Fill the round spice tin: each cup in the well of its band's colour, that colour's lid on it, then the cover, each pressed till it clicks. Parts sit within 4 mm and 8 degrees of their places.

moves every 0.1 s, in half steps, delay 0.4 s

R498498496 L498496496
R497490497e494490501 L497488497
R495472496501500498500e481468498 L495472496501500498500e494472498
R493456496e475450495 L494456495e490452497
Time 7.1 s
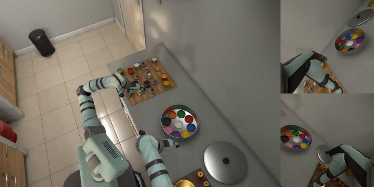C556 R514732320500600500596500529081t513490603i518589604m503590605e510686240 L476749414500600500404500471081t513510603i518411604m503410605e391742419

R494450495e476446498 L494450495e491442498
R498456496e480450499 L497456497e494444498
R503470497e486458501 L501468498e496450499
R506486499e495474503 L506484499e498470499
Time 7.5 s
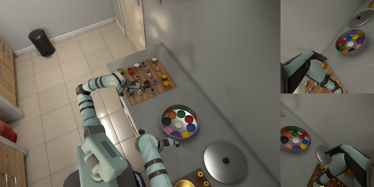C556 R514727320500600500596499529081t513490603i518589604m503590605e507679239 L476744414501600500404501471081t513510603i518411604m503410605e389736418

R506498499499500502500e499492504 Le502492501
L501498498500500500500
hold
hold
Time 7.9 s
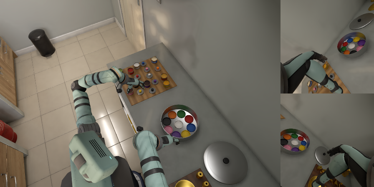C556 R514720320500600500596500529081t513490603i518589604m503590605e503670239 L476737414500600500404500471081t513510603i518411604m503410605e388725418

hold
B499503497
B496512490
B492523481
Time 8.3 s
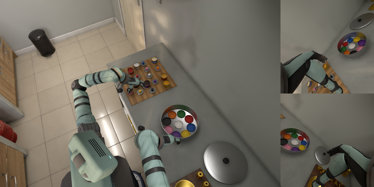C556 R514720320500600499596500529081t513490603i518589604m503590605e503670239 L476737414500600500404500471081t513510603i518411604m503410605e388726418

B489534472
B486544465
B484551458
B482556454
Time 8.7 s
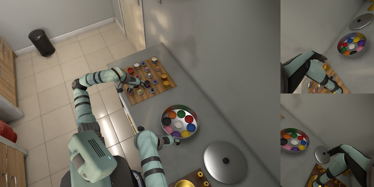C556 R512720321500600500597500525081t513490603i518589604m503590605e498670241 L478737416500600501403500475081t513510603i518411604m503410605e389726423

B482560451
B482560451
B482558452
B483554455
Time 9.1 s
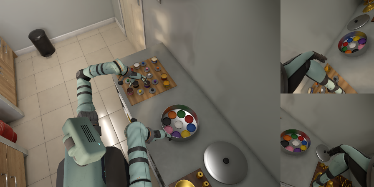C556 R503720329500600499599500514081t513490603i518589604m503590605e479670251 L480737428500600500401500486081t513510603i518411604m503410605e394726445

B485548461
B488539468
B491529476
B494518484
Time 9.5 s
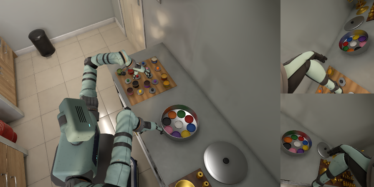C556 R494720340500600499600500499081t513490603i518589604m503590605e459670265 L486737441500600500400500501081t513510603i518411604m503410605e404726470

B497508493
hold
hold
hold
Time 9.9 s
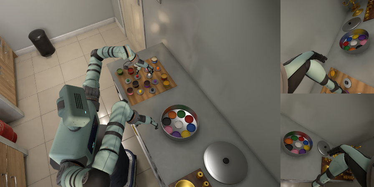C556 R490720346500600499600500491081t513490603i518589604m503590605e449670273 L490737447500600500400500509081t513510603i518411604m503410605e411725483

hold
hold
hold
hold
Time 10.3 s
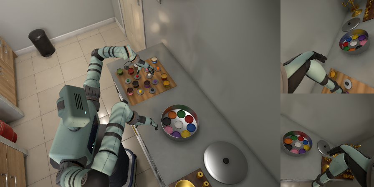C556 R490720344500600500600500491081t513490603i518589604m503590605e449670274 L490737446500600500400500509081t513510603i518411604m503410605e411726483

hold
E508500
E530498
E556497
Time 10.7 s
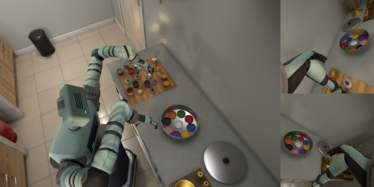C556 R490720345500600499600500491081t513490603i518589604m503590605e449670274 L490737447500600500400500509081t513510603i518411604m503410605e410726483

E570496
E563496
hold
hold
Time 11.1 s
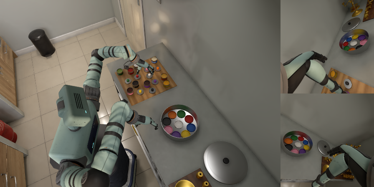C556 R490720345500600499600500491081t513490603i518589604m503590605e449670274 L490737446500600500400500509081t513510603i518411604m503410605e410726483

hold
hold
hold
hold
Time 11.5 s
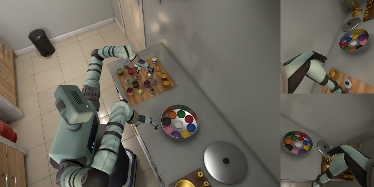C556 R490720345500600499600500491081t513490603i518589604m503590605e449670274 L490737446500600500400500509081t513510603i518411604m503410605e410726483

hold
L495508511500498500500t500496501i500504501m500504500
L490522527500496500500t500490501i500510501m500510500
L484538545500494500500t500495501i500505501m500502500
L481550560500492500500t500477502i500514502m500509500
L478558568500490500500t500497500i500502500m500504500
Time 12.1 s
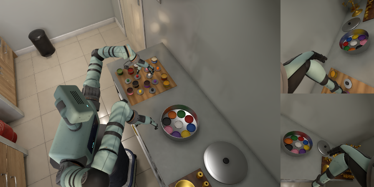C556 R490720345500600500600500491081t513490603i518589604m503590605e449670274 L490738447500600500400500509081t513510604i518412605m503411605e410727483

L477562572502490501500t500499499i500502499m500505500
L477564572503490500500t500503499i500497499m500502500
L478562571501490498500t501479498i500513500m500510499
L478562571500490500500t500502500i500500499m500501500
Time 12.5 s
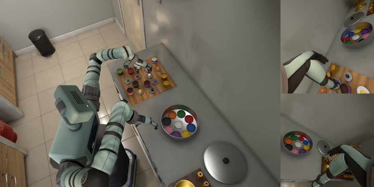C556 R490720345500600499600500491081t513490603i518589604m503590605e449670274 L486751462500600499400500502060t513495606i518424606m504421605e401739483

L479562573502490501500i500497499m500498500e478560479
L479562573502490501500
L479560573502490501500i500497500
L476556577503490500500
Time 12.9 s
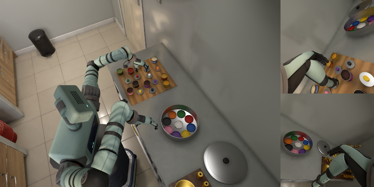C556 R490720345500600500600500491081t513490603i518589604m503590605e449670274 L482765477501600499400500495046t513487605i518429606m504427605e393753480

L475552581503490500500
L476544584500488500500e507530488
L476536587500488500500e514524491
L475530588503488500500
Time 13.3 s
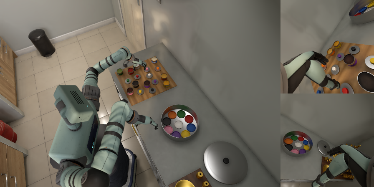C556 R490720345500600500600500491081t513490603i518589604m503590605e449670274 L477779494500600500401500488064t513499605i518422605m504422605e390765475

L476520584503488500500
L479514566503490500500
L486506547503492500500
L493498522
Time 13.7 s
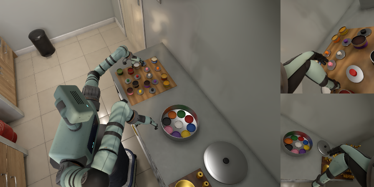C556 R490720345500600500600500491081t513490603i518589604m503590605e449670274 L472789514500600499402500479065t513499605i518422605m504422605e392770473

hold
L498494499
hold
hold
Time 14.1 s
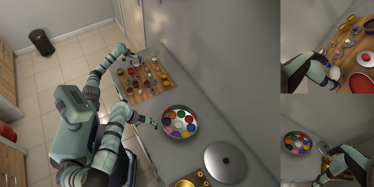C556 R490720345500600499600500491081t513490603i518589604m503590605e449670274 L468792525500600499403500474065t513499605i518422605m504422605e394769474

hold
L497494498
L497492498
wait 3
L500506500
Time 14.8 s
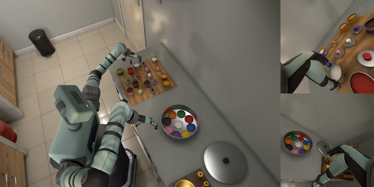C556 R490720345500600499600500491081t513490603i518589604m503590605e449670274 L468791525500600500403500474065t513499605i518422605m504422605e394769474

L502516501
L503524500
L503526500t500499500i500503500m500503500
L500526500i500502500m500501500
L498524499t500495500i500504500m500502500
